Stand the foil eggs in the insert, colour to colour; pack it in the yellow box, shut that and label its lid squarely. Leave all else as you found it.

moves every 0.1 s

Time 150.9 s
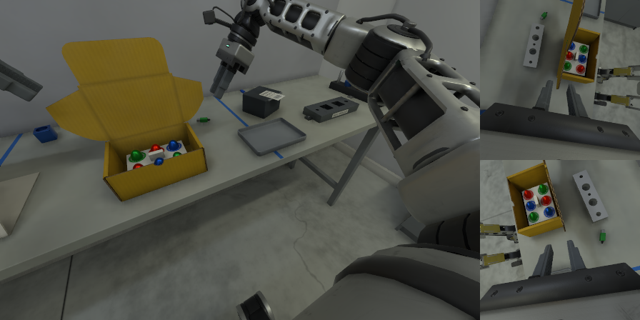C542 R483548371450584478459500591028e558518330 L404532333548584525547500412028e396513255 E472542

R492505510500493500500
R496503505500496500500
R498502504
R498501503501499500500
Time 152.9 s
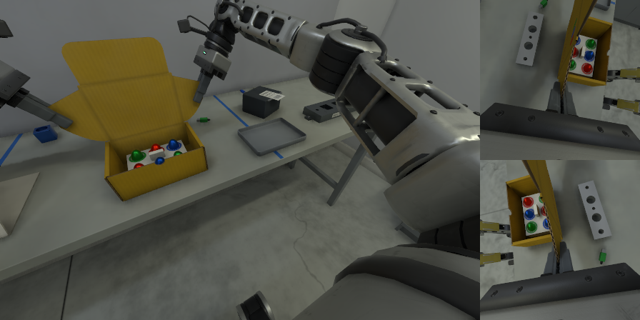C542 R469551369452584473451500587002e543519331 L408549335547584526549500413002e391523251 E472542

hold
hold
hold
R500500499500504500500 L501500499500496500500
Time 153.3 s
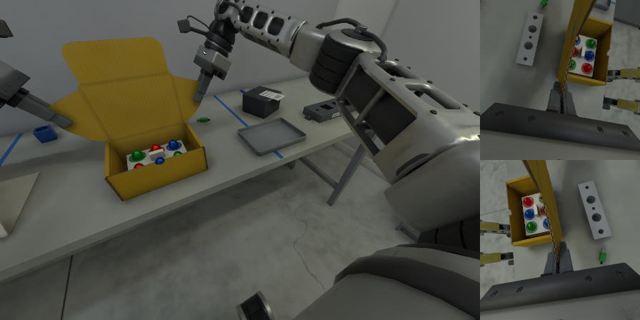C542 R469551369452584474452500588002e543519331 L408549335547584527549500413002e391523251 E472542

R501500497500509500500e517495500 L503500498500492500500
R502500494500513500500 L505500496500487500500
R502500492500517500500 L506500495500483499500e487498480
R501500491500518500500 L506500494500482499500
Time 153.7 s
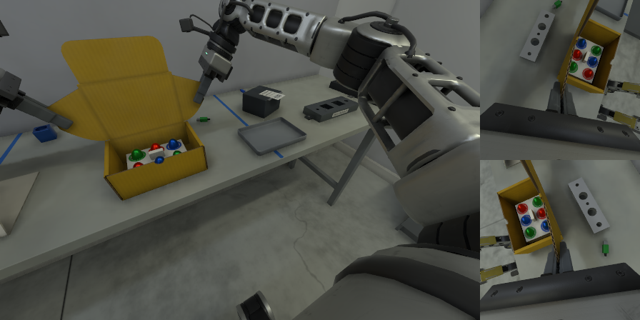C542 R470550366448584485472500596002e553517330 L409548333540584536567500425002e386522245 E472542

R501500491500519500500 L507500495501481500500
R500500492500519500500 L507500495501481500500
R500500491500519500500 L507500496501481500500
R499500491501519501500 L508500496501481500500
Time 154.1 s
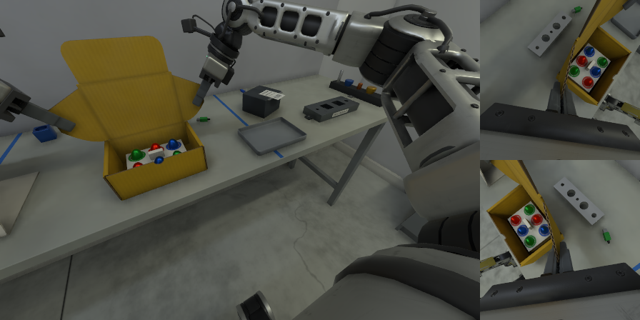C542 R471550363445583501500499600002e563515328 L412548330528584547585501447002e382521237 E472542

R499500491501519501500 L508501497501481500500
R499500491501518501500 L509501497502482500500
R498501491501518501500 L508501497502482500500
R497501491501518501500 L509501497502482500500
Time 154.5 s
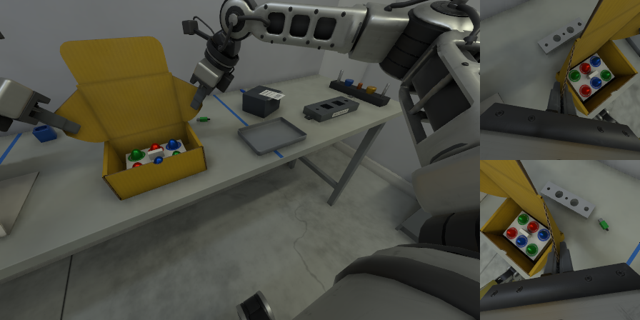C542 R471551359445582515524498597002e568512326 L415548329515582554595503469002e381519233 E472542

R497501492502519502500 L509501498502481500500
R497501492502519502500 L509501499503482500500
R496501492502518502500 L509502499503482500500
R496502492502518503500 L509502499504482500500
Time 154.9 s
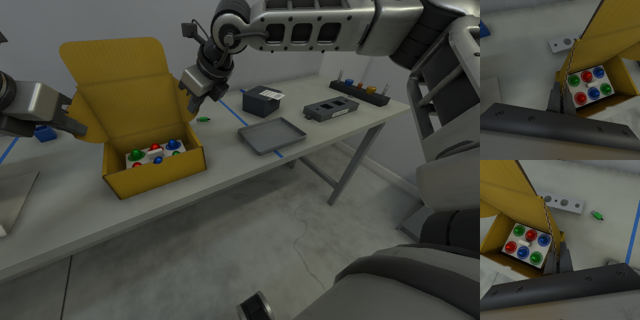C542 R470551355450580535553496585002e568507325 L419549328497580560600504501002e382516234 E472542

R496502492502518503500e491487498 L509502499504482500500
R495502492502518504500 L509502500504482500500
R495502493503518504500 L509502500505482500500
R494503493503517505500 L509503501506482500500
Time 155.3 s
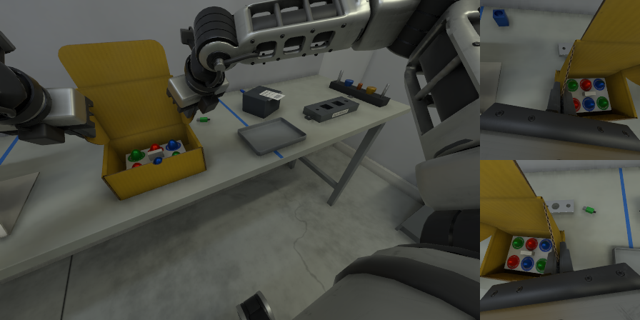C542 R468552352457576549572497569002e564503324 L422550327482576563597503525002e385513239 E472542

R494503494503517505500 L508503501506483500500
R495504494504516506500 L508504500507485501500
R497505494506513507500 L507505499509487502500e510496514
R499507494510508508500 L506507497511491505500
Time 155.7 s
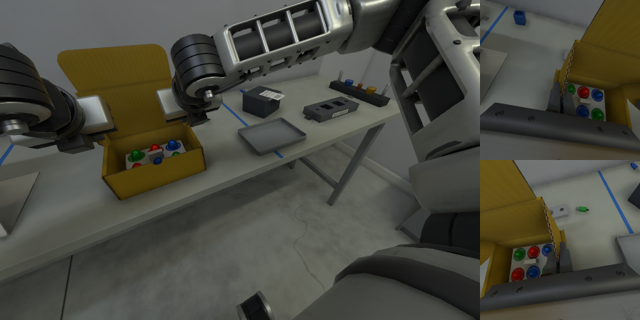C542 R466554349463566565587500549002e556502325 L426552327464566566588500548002e389512245 E472542

R501509495513504508500 L504509496513496507500
R502511495515500508500e496509504 L503511495514500509500
R503511496515497507500e498511504 L502511494514502510500
R503509497512497505500e499512505 L501509495510503508500
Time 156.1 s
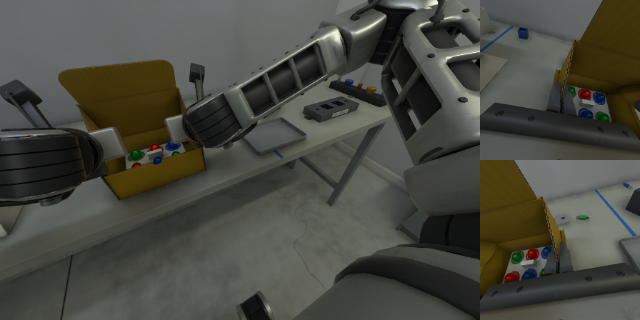C542 R468558347456546577587499550002e554505327 L427556324457546578588500548002e389516247 E472542

R502507498508497503500e500509504 L500506497506503506514
L500503499503501503500
L500501500501500501500
R500501501499500500500
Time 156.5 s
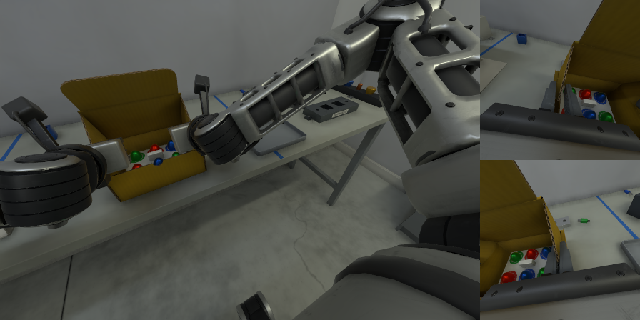C542 R468560347454540579586498551002e554508328 L427558324457540581589501546016e389518247 E472542

hold
hold
hold
L503498494497500499500
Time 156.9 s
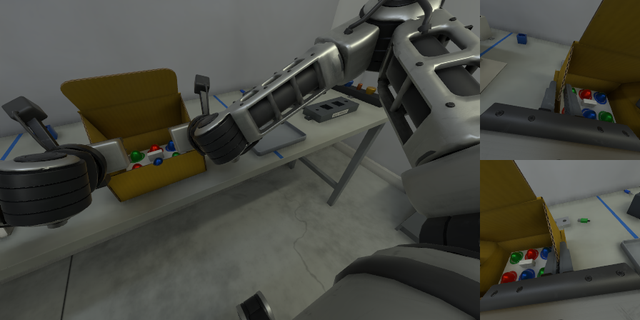C542 R468559347454540579586498551002e554508328 L427558324457541581589502546016e389518247 E472542

L508495487495499497500
L512491480492499496500
L514487477490500496500
L514482482490504501500
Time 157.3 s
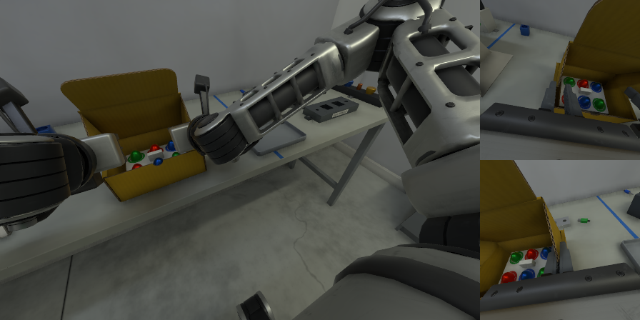C542 R468559347454540579586498551002e554508328 L432554316459551576589502546016e389514246 E472542

L512478490491508506500
L510475496492510510500e506476494
L509473499492512512500
L509472500492513512500
